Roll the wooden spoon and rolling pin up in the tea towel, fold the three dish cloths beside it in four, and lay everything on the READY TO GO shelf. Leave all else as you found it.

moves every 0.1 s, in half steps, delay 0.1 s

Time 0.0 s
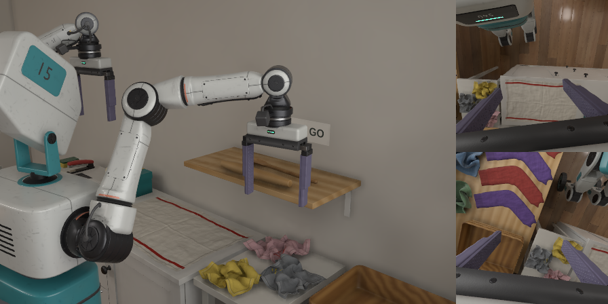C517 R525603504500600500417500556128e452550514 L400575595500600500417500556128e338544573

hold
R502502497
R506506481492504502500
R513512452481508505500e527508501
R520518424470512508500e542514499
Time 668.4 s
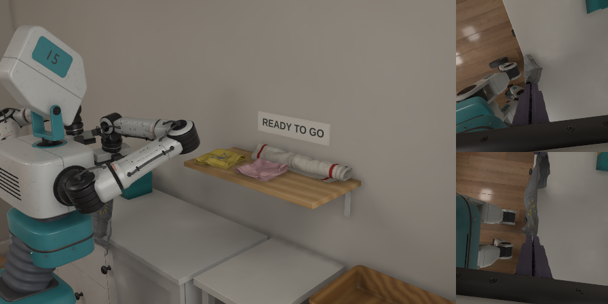C517 R395654643487597520574496567002e466589586 L362653676511599494582494557002e285602704

R549538547507500492500 L546538552506492494500
R552536550507500492500 L548536553508492493500
R554534551506500494500 L550534554508492493500e520500509
R554534551506502494500 L550532554507492492500
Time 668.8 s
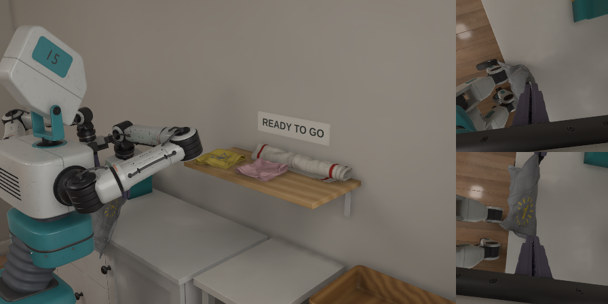C517 R406662653491597524574490567002e467594587 L373661686516599498578489561002e290604707

R554532551508502491500e502514504 L550532554507492492500
R554532551510500490500e500510504 L550532554507492492500
R554530551510500490500 L550530554508494491500
R554530551509502492500 L552530555510494490500
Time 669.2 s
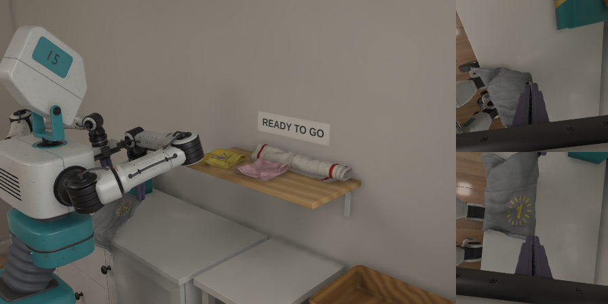C517 R417669664496596529573483566002e468598587 L384668697521598503573482566002e296605709

R554530551510502490500 L551530557510492490500
R553528553510500490500 L551528557510494490500
R550522549509500489500 L545524551510494490500
R545518542509500489500 L540520543508496491500e520506505
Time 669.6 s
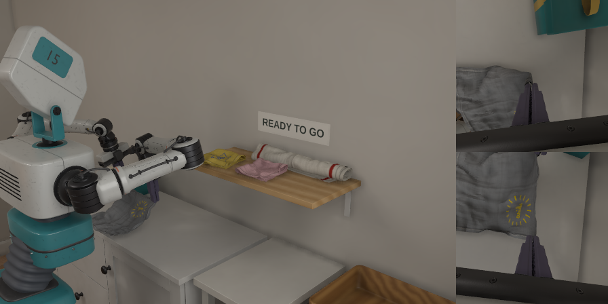C517 R429674675502593536572474564002e468602589 L395673709528595511568472568002e302607710

R533514530509500492500 L530514536507496492500e517500503
R522512522506502494500 L520510525506498494500
R512508511502502497500 L508506514
R504502505 L501504505
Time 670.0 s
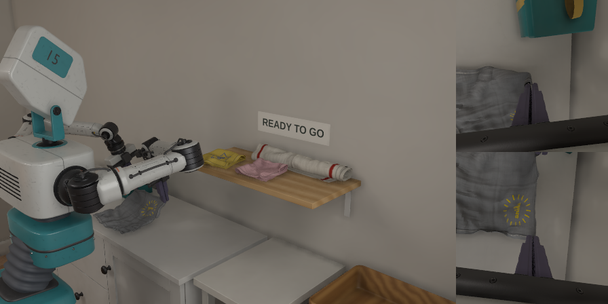C517 R436677682508591541570466563002e468604591 L403676716533593516564466568002e305608711

hold
L499502502502500501500
hold
L497500501
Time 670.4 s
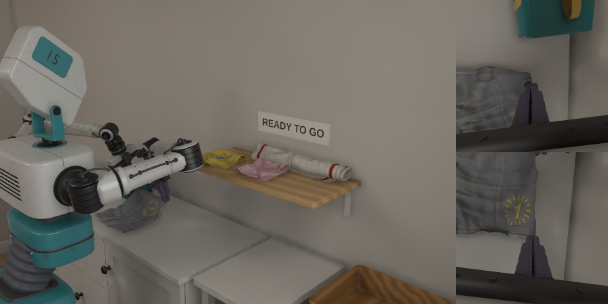C517 R437677683508591541570465563002e468604591 L403677716534593516564465568002e306608711

R494496494499500502500 L491496495
R484492488 L484490488498502503500
R473486482496500502500 L476486482497502505500
R466484476494500506500 L469484473496502507500
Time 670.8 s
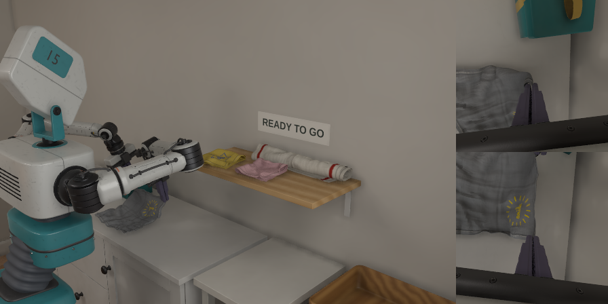C517 R435676682507591541570466563002e468604591 L402675715533593516565466568002e304608711

R459486467493500508500 L463486465496504507500
R456492461493500508500 L457492459495506509500
R456500456492500507500 L454500455495508509500
R455504454492500507500e500488496 L455504454495510509500
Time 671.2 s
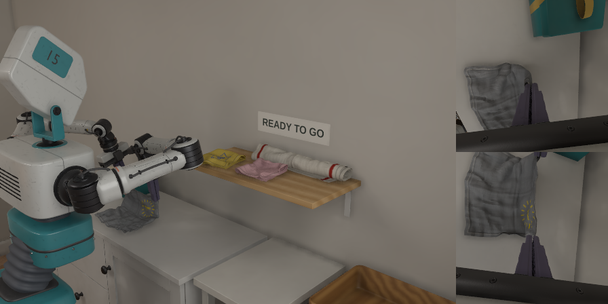C517 R426674675503593537572472564002e468602590 L394673708529595512568471567002e300607710

R455508454492500507500 L457508455495510509500
R458512457494500506500 L458512457496508507500
R460524461494500506500 L458524460496508507500
R462534462494500506500 L462534462496508507500e482508495
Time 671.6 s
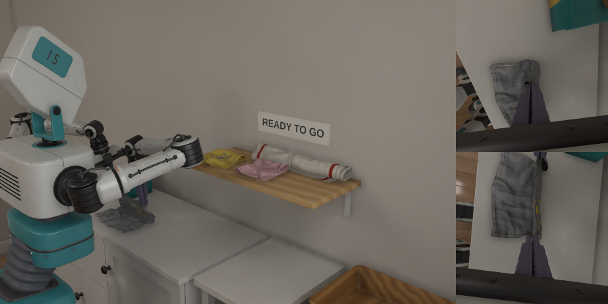C517 R416675666499595532573479565002e468600589 L384674698524597507574477563002e294608708

R464542463494498506500 L465542464496508507500e484504496
R468542468495498504500 L469542466497508505500e489512496
R472540472495500504500 L473540471498508503500e489512496
R477536475495500504500 L476536477498506503500e495512497
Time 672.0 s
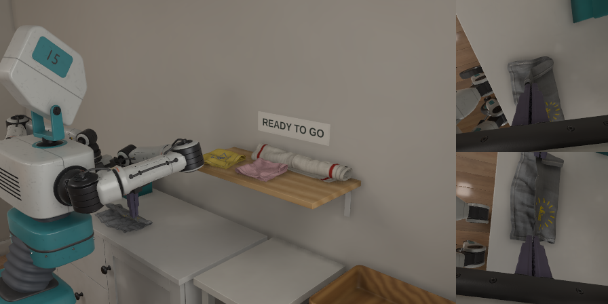C517 R409684658495596529573484566002e468604590 L376683690520598504578481559002e290610707

R482528483496500502500 L482528483498504503500
R488520489 L488520489498502503500
R494512494 L494510494
hold
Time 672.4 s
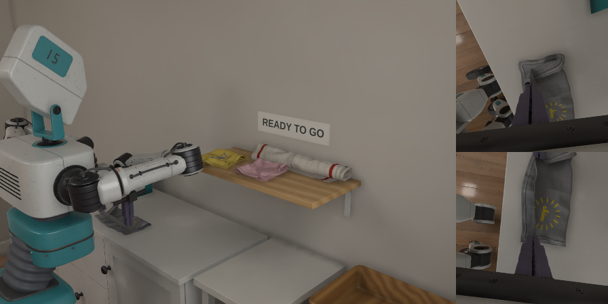C517 R404690654493596527573487567002e468608592 L372689686518598501581484557002e289612707

hold
hold
R503504499499500502500 L500506500
R501512498 L500514500
R499520497497500501500 L498522499499502502500
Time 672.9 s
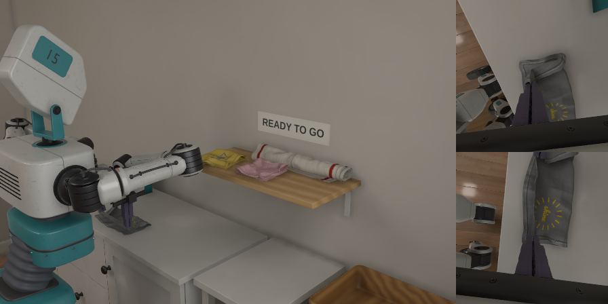C517 R404691654492596526573488567002e468608592 L372690686518598501581484557002e289612707

R498524499497500501500 L497524498
R498522499 L498522499
R499516497499500502500 L500516500499500502500
L500508500
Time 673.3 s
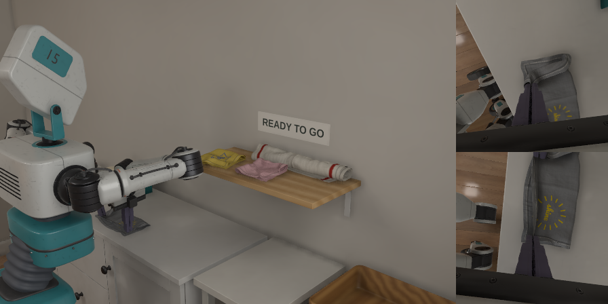C517 R404695654492596525574489567002e467611593 L372694686517598501581485556002e290614707

R500502500 L500502500500500500500
hold
hold
L500500500500500500514
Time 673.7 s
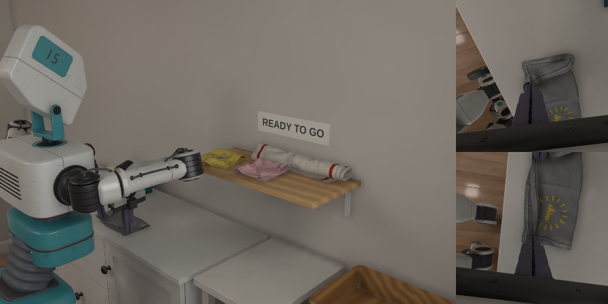C517 R404696653491596525574490567002e468612593 L372695685517599500581486557002e290614708

hold
hold
hold
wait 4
L495500504
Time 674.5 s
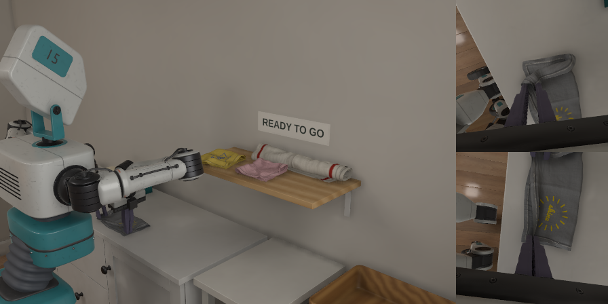C517 R404696653491596525574490567002e468612593 L372695685517599500581486557016e290614708

L491502508
L483502513
L479502516
L478502518
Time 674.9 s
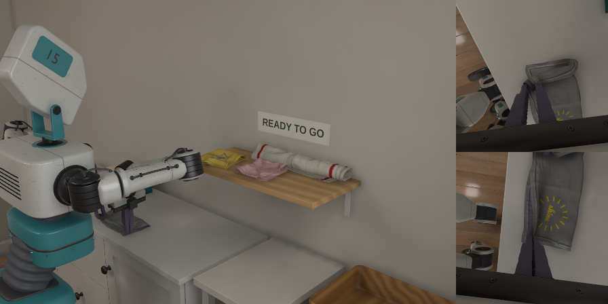C517 R404696653491596525574490567002e468612593 L369696688517599500581486556016e287615706

L479502520
L479500520
L479500520
L482498520
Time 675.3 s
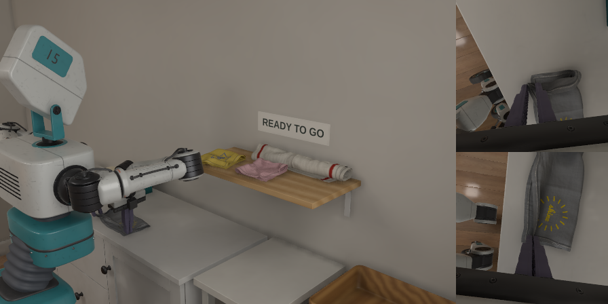C517 R404696653491596525574490567002e468612593 L365696692517598500581486556016e281615703

L482498520
L484498516
L489498512
L494500506
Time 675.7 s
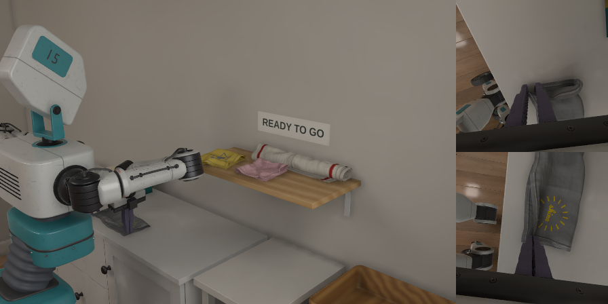C517 R404696653491596525574490567002e468612593 L361695696517599500581486556016e276616701

hold
hold
hold
L498486503
L496470507
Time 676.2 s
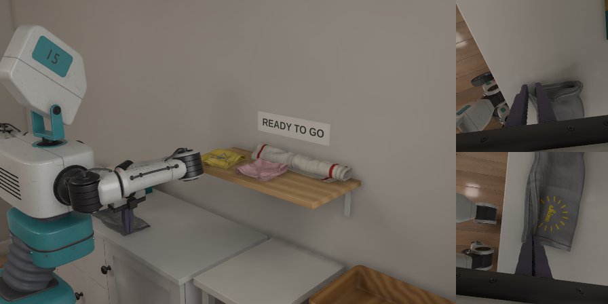C517 R404696653491596525574490567002e468612593 L361696696517599500581486557016e275616700

L498460508
L503458506501502503500
L523460504500504504500
L541466500501506505500
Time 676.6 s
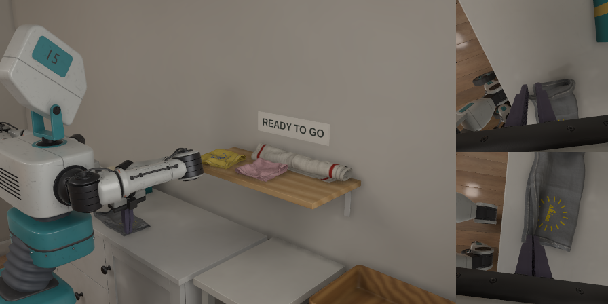C517 R404696653491596525574490567002e468612593 L360688698517599500582486556016e274615700

L551476495501506505500e568474534
L556486491501506505500e573472533
L554496490501504505500
L552504486500502504500
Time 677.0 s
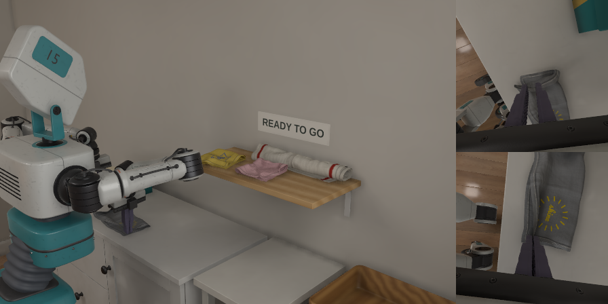C517 R404696653491596525574490567002e468612593 L371682697512599500585489552016e288610707

L549512482501502503500
L548516481501502503500
L539518483501502503500
L529516486
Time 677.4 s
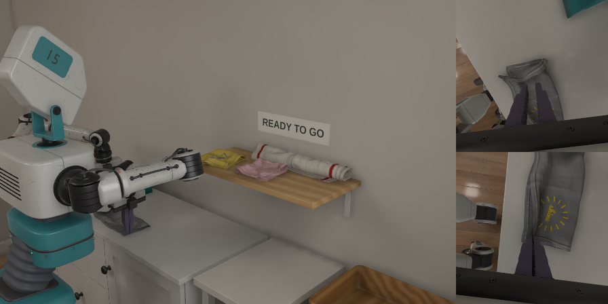C517 R404696653491596525574490567002e468612593 L382684693509600501586492551016e303608711

L516510493
hold
hold
hold
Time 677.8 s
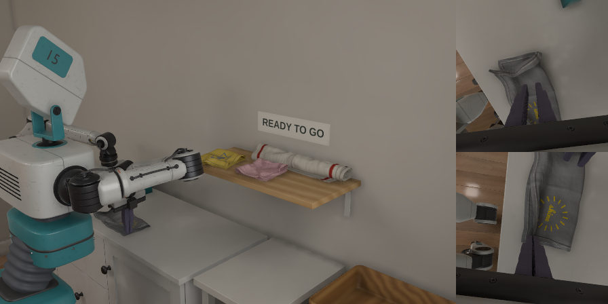C517 R404696653491596525574490567002e468612593 L386686691508600501586492550016e309609712

L500508500
L502516501
L502526504
L503530506
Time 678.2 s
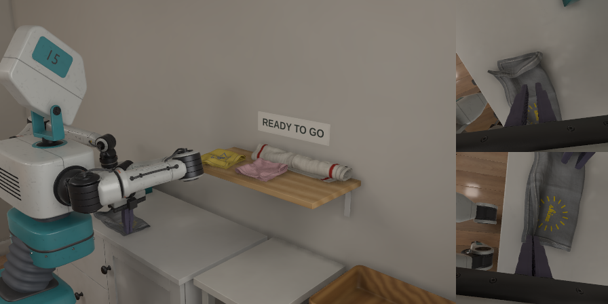C517 R404696653491596525574490567002e468612593 L386689691508600501586492550016e309609712

L503530506
L500528509
L489522515501500498500e485502498
L479514525
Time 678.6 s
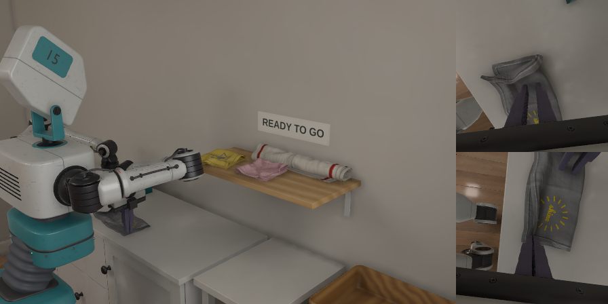C517 R404696653491596525574490567002e468612593 L386695693508600501586492550016e310612712

L476506530
L475504532
L475502532
L475502532
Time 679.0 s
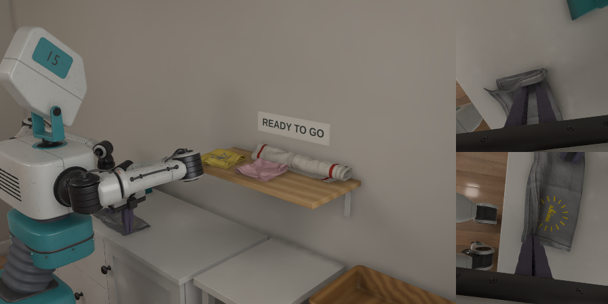C517 R404696653491596525574490567002e468612592 L381697700509600501586491550016e303613711

L473500531
L473500531
L475498532
L475498532
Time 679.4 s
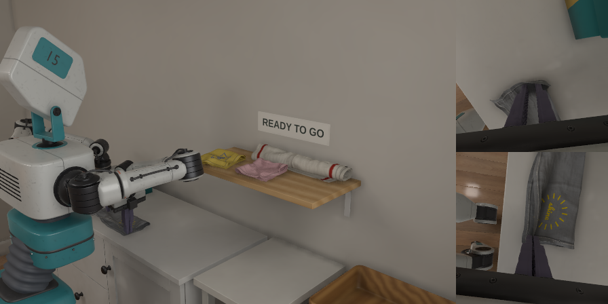C517 R404696653491596525574490567002e468612592 L375697706509600501586491550016e296614710

L476494526
L480488519
L485480514
L488474509
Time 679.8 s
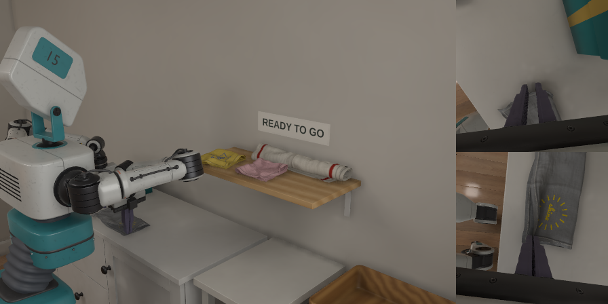C517 R404696653491596525574490567002e468612592 L370695712509600501586491550016e291614708

L491476504e493486496
L495482501e497488498
L497490501
hold
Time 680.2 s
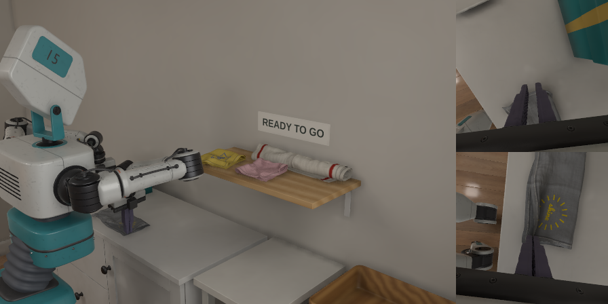C517 R404696653491596525574490567002e468612593 L369690713509600501586491550016e288612707

hold
hold
R502500501500500500512
hold
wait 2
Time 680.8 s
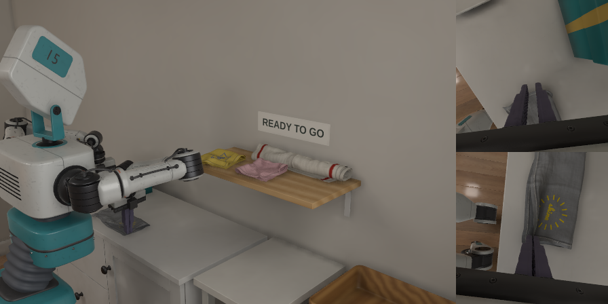C517 R404696654491596525574490567002e468612592 L368690713509600501586491550016e288612707

hold
hold
hold
hold
R492500493 L499496502
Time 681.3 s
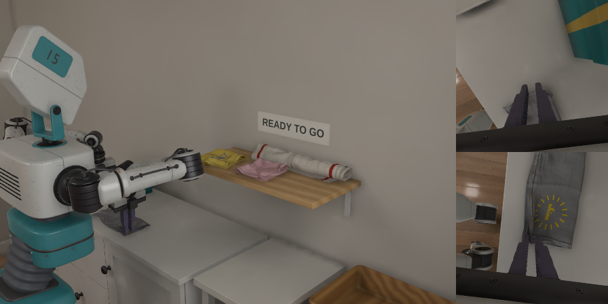C517 R404696654491596525574490567014e468612592 L369690713509600501586491550016e288612707

R486500485 L496494502
R478498478 L491488504500504500500
R473492475500502500500 L485484505498510499500
R471480481497508501500 L481478510498518496500
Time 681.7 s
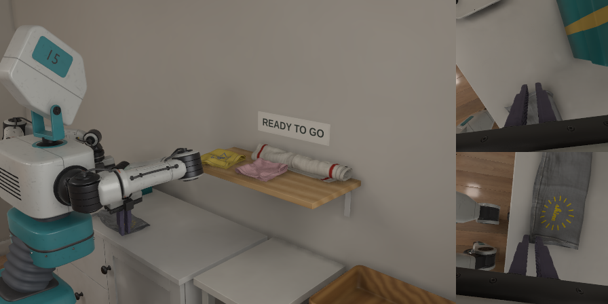C517 R400696650491596525574490567014e467612593 L367688713509600501587491548016e287612706

R477470492497516501500 L479476513498526492500
R487466502496524502500 L480478511497530489500
R494468510496530502500 L481482510499532490500
R497470517496534502500e484476516 L483482509500532488500
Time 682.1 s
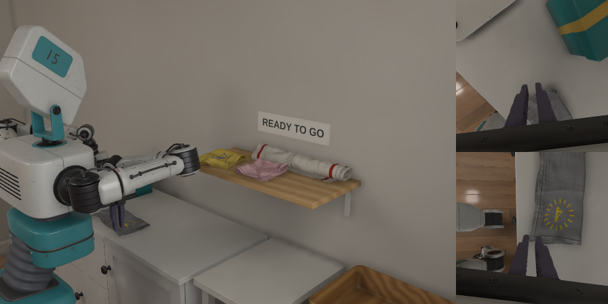C517 R396690649493597524583492556014e465609596 L363684716515599497594487530016e280613703

R498472520495536504500 L484482507500532488500
R497474521495536504500 L485484505498530487500
R499476522496534502500 L487486506497530489500
R498480524496534502500 L487488506499532490500
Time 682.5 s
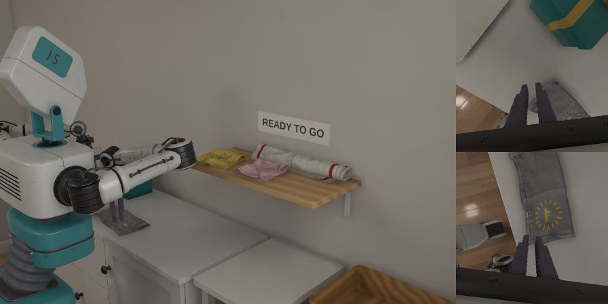C517 R396684653497598522595496532014e462605599 L359680717523597491597478508016e273614699

R498482524496536502500 L486490504500532488500
R498488524496536502500 L486490504500530488500
R498492524498534503500 L488490505501530487500
R500494525501534503500 L491492504502530485500
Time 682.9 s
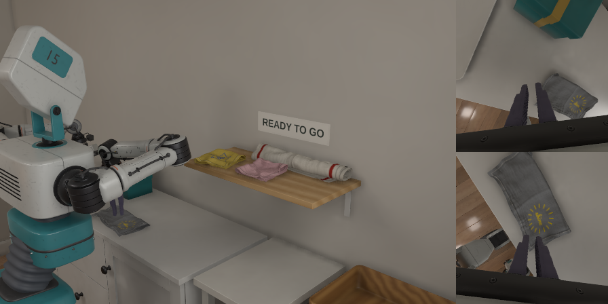C517 R395680658501598519600498505014e457603604 L357677718529595485594469485016e270615696

R497494526501534503500 L491492504504528484500
R497494526501534503500 L490492506504526484500
R499496527501536503500 L490492506504528484500
R499496530501536503500 L493492505503528483500
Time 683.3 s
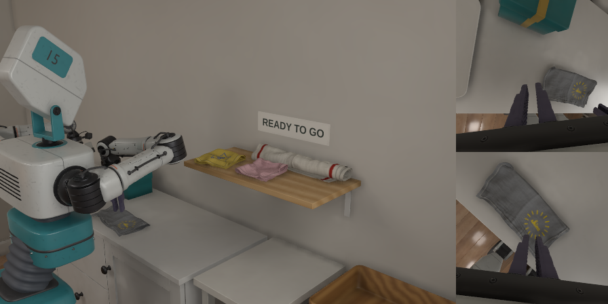C517 R395679664503598519598501479014e453603607 L354676719536591480584459465016e266616694

R498496531501534503500 L492492502503528483500
R498496531501534503500 L491492504504528484500
R499498530501534503500 L491494504503528486500
R498498531501536503500 L492494502503526486500
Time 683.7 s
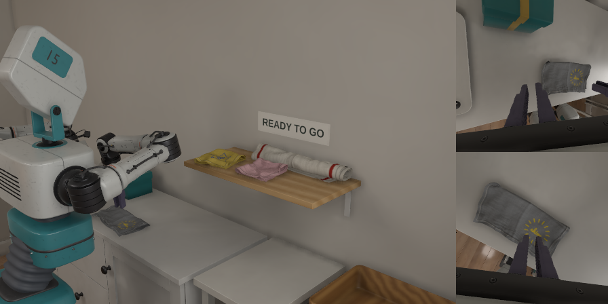C517 R395678671506598518589503454014e449603611 L353674720542587474569451447016e264617692

R498498531501534503500 L495496501503526483500
R498500529501530503500 L495496501502524485500
R500500525501526503500 L495498501502522488500
R500500521500522500500 L496498502503516490500
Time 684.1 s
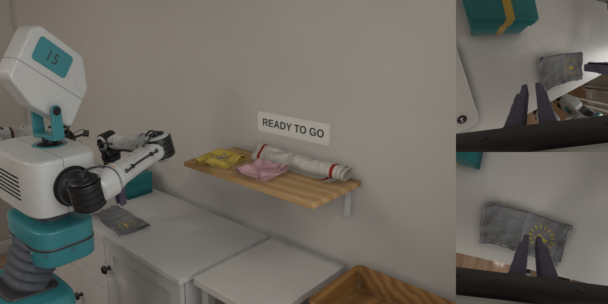C517 R394678677508598516575505434014e444603615 L351673721546582467552445435016e264617692

R498500515500514500500 L497498501501512494500
R500500507502506501500
hold
R500498500
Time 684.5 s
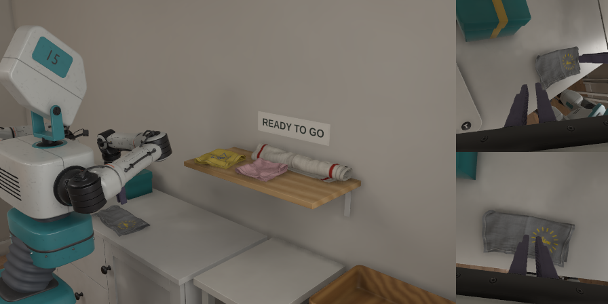C517 R394678680509598515568505427014e441604616 L351672721547581464545443431016e265617692

R497498501500500500500
hold
hold
Re502510501
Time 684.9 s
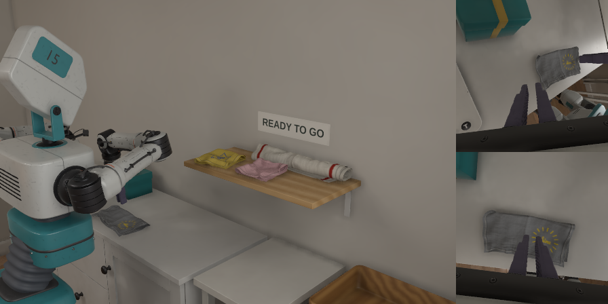C517 R394678680509598515568505427014e441604616 L351673721547581465545443431016e265617692

Re502526504
R502502501500500500532e505536503
R502508501e502534504
R501514503497500501500e498526503
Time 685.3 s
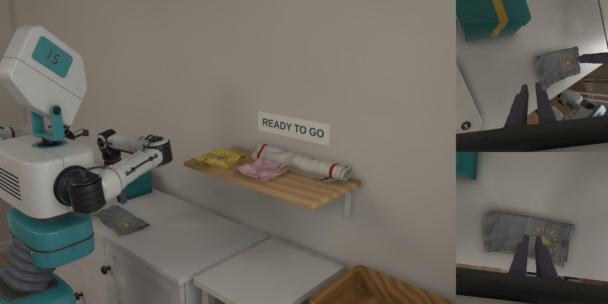C517 R394678680509598515568505427014e442608617 L351672721547581465545443431016e265617692

R499524506495500501500e493522505
R496532507494500503500e489522507
R498536508494500503500e489526507 L500500500
R500536509494500503500e486522508
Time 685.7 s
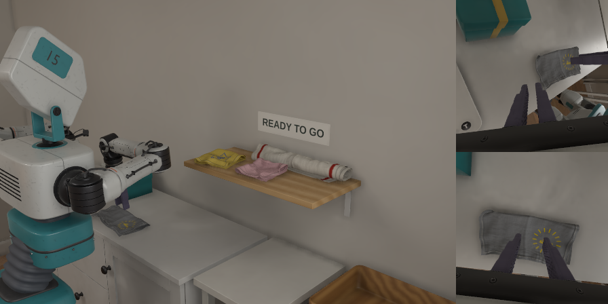C517 R394684681507599511568503427046e440614618 L351673721547581465545443431016e265617692

R498536508494500503500
R498536508494500503500
R498534508494498503500
R498534508494498503500
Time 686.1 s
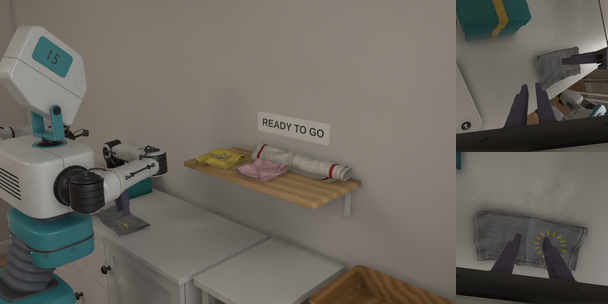C517 R394692683505600506568501427046e437619620 L351673721547581465545443431016e265617692

R499530506495500504500
R499522506496500502500
R501512503
hold
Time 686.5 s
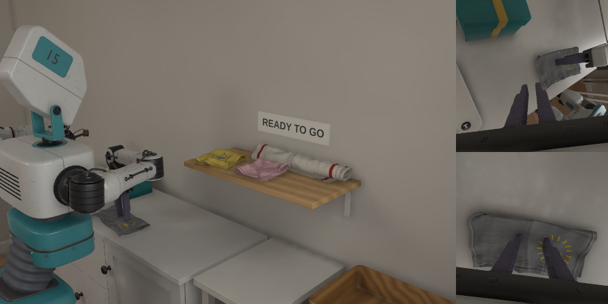C517 R393697684503600502568500427046e434623621 L351673721547581465545444431016e265617692

hold
hold
R500502500
hold
R500504500
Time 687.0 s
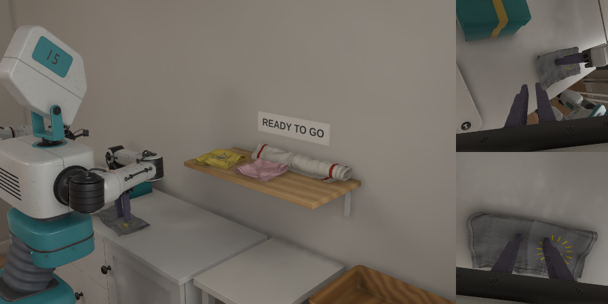C517 R393698684503600502568500427046e434623621 L351673721547581465545443431016e265617692

R500504500
R500504500
R500504500
hold
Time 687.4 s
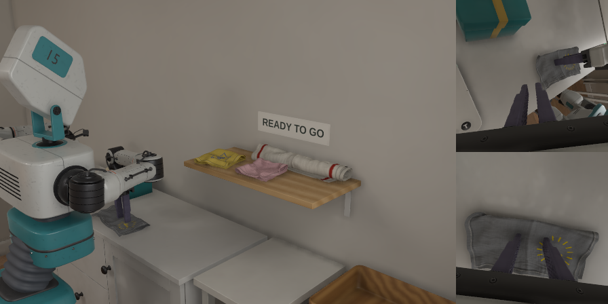C517 R393698684503600502568500427046e434623621 L351673721547581465545443431016e265617692

hold
hold
R500504500
R500506500
hold
R500508500
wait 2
R500508500500500500497
hold
R500506500
hold
R500508500500500500497
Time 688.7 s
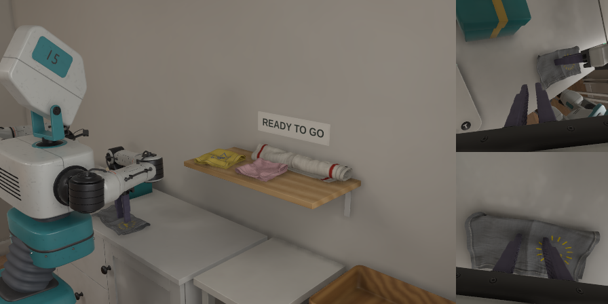C517 R393698684502600502568500427043e434623621 L351673721547581465545443431016e265617692

hold
R500508500500500500497
hold
R500508500500500500497
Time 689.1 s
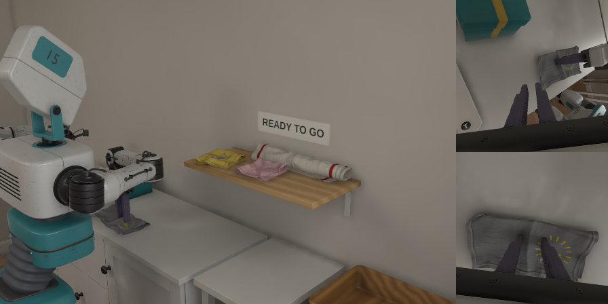C517 R393698684502600502568500427038e434623621 L351672721547581465545443431016e265617692

hold
R500506500500500500497
hold
R500508500500500500497
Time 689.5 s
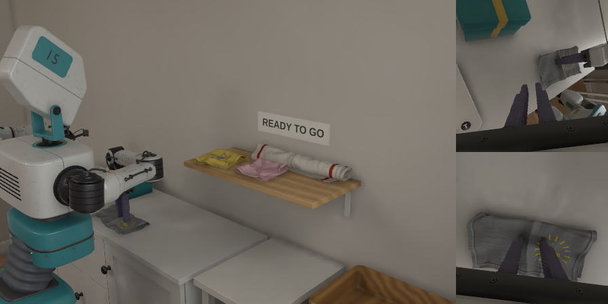C517 R393698684502600502568500427033e434623621 L351673721547581465545443431016e265617692

hold
R500508500500500500497
hold
R500508500500500500497
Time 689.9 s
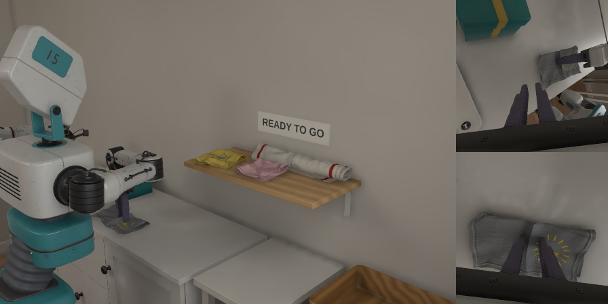C517 R393698684502600502568500427029e433623621 L351672721547581465545443431016e265617692

hold
R500508500500500500497
hold
R500508500500500500497
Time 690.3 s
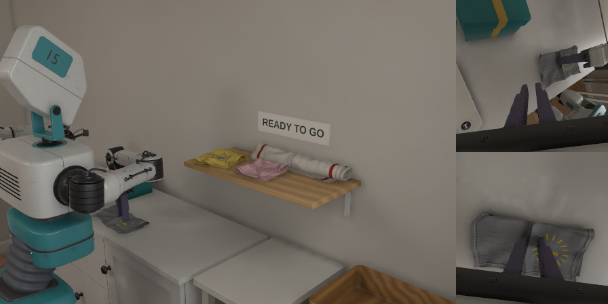C517 R393698684503600502568500427024e433623621 L351672721547581465545444431016e265617692

hold
R500508500500500500497
hold
R500508500500500500497
